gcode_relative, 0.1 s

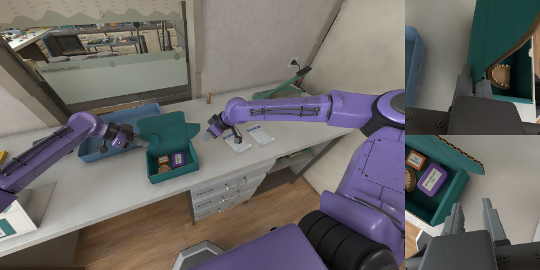R 524 -180 143, 38 37 -85, 64 -77 -5, 28. L 574 83 139, 0 -71 -70, -100 0 0, 7. Base. Camera 125 -26 598, 65 -22 -73, -32 -95 0

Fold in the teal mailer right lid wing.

T1 G91 G1 X18.4 Y-8.4 Z-0.6 A1.4 B-0.9 C7.6 S60.2
T2 G91 G1 X0.0 Y0.0 Z0.0 A0.0 B0.0 C0.0 S5.4
